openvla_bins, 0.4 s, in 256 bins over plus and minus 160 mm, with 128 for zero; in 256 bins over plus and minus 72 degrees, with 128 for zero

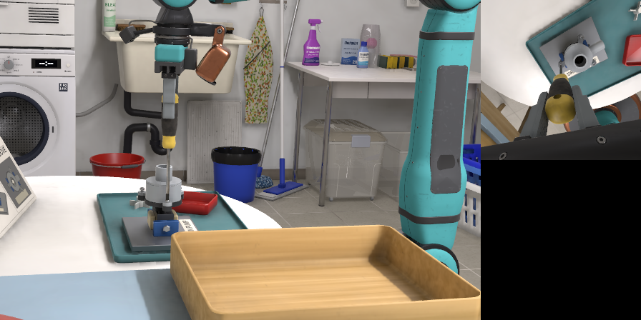R -128 -91 1461, -5 98 22, 3 -21 98, 31. Camera 1217, 5 -97 -22

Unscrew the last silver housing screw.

128 123 125 128 140 131 53
